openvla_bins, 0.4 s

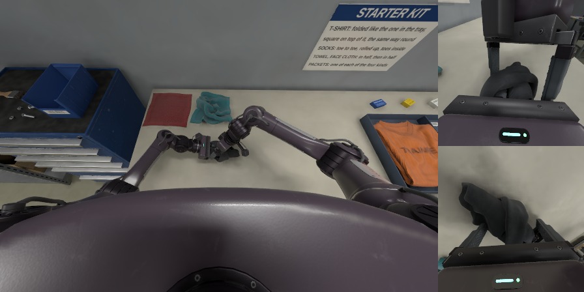R 4 22 737, -37 42 83, -65 52 -56, 110. L 19 21 745, 94 15 30, 0 91 -43, 14. Base. Head 0 63. Camera 714, 0 -45 -89

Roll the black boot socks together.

127 127 128 128 128 128 254 128 128 128 128 128 128 32 128 128 128 128 128
